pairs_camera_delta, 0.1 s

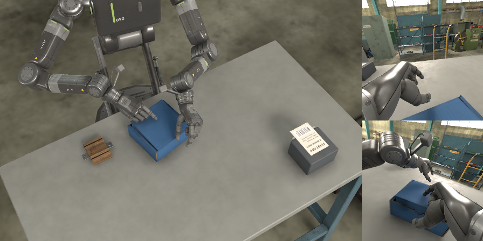R -131 -28 1934, 55 40 74, 64 36 -67, 49, tips 15 3 125, 15 91 126, 7 43 74, -10 40 66, -22 40 59. L 7 74 1830, -25 93 25, -62 -36 70, 28, tips 15 -17 125, 15 -76 126, 6 -43 74, -10 -41 66, -21 -39 59. Base. Camera 1634, -1 -58 -81

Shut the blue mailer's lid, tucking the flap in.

R: position x=-2 y=-4 z=-4 rotation rx=+0.1 ry=-0.1 rz=+0.1 grip=-1 thumb thumb_x=+0 thumb_y=+0 thumb_z=+0 index index_x=+0 index_y=-2 index_z=+0 middle middle_x=+0 middle_y=+0 middle_z=+0 ring ring_x=+0 ring_y=+0 ring_z=+0 little little_x=+0 little_y=+0 little_z=+0 | L: position x=+16 y=-3 z=+2 rotation rx=+0.0 ry=+0.6 rz=-1.1 grip=-9 thumb thumb_x=+0 thumb_y=-8 thumb_z=+0 index index_x=+0 index_y=+6 index_z=+0 middle middle_x=+0 middle_y=+0 middle_z=+0 ring ring_x=+0 ring_y=+0 ring_z=+0 little little_x=+0 little_y=+0 little_z=+0 | base forward=+0 left=+0 turn_left=+0.0
